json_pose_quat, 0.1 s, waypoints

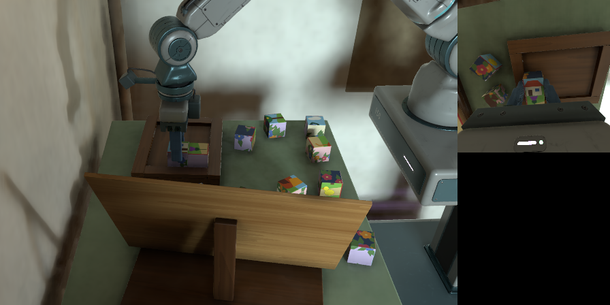R 645 113 60, 0 0 -100, -8 -100 0, 39. Camera 614 897 612, -7 -81 -58, -100 7 3
{"arm": {"position": [0.645, 0.113, 0.060], "rotation": [0.001, -0.999, 0.041, 0.001], "gripper": 0.039}}

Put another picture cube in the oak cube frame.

{"arm": {"position": [0.645, 0.115, 0.059], "rotation": [-0.003, -0.999, 0.040, -0.004], "gripper": 0.029}}
